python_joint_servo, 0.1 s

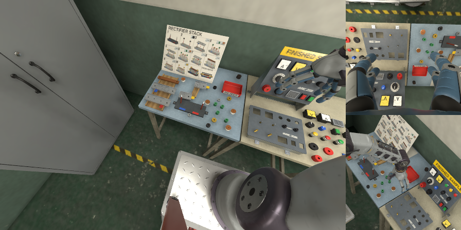R joints 20 14 119 0 47 -109, 616 -152 1150, 0 -1 -100, 1 100 -1, 117, tips 18 -67 147, 18 67 147, -18 67 147, -18 -67 147. Torso joints 548. Camera 187 210 1501, 46 15 -88, 31 -95 0
arm.servo_j([0.344, 0.252, 2.069, -0.008, 0.820, -1.904])
arm.gripper.move(0.117)
arm.move_thumb(0.018, -0.067, 0.147)
arm.move_index(0.018, 0.067, 0.147)
arm.move_middle(-0.018, 0.067, 0.147)
arm.move_ring(-0.018, -0.067, 0.147)
torso.move(0.548)

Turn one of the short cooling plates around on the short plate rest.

arm.servo_j([0.228, 0.245, 2.067, -0.003, 0.829, -1.789])
arm.gripper.move(0.100)
arm.move_thumb(0.018, -0.058, 0.147)
arm.move_index(0.018, 0.056, 0.147)
arm.move_middle(-0.018, 0.056, 0.147)
arm.move_ring(-0.018, -0.056, 0.147)
